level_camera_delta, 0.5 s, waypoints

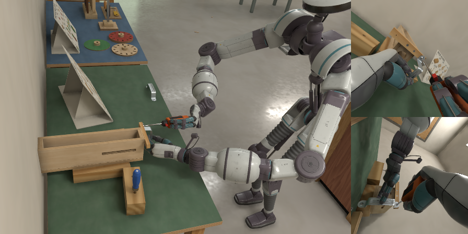R 99 915 1180, -94 3 -33, 29 -40 -87, 39, tips 21 27 153, 31 85 154, 6 87 155. L 18 991 1144, -44 23 87, 89 0 46, 2, tips 22 -50 152, 29 -72 154, 6 -73 153. Base. Camera 1888, 8 60 80, 99 -13 0

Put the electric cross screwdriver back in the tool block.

R499500500500500500482t495533490i499479494m501490497 L501500501500500500498t503483493i500516494m500509496 B500500500
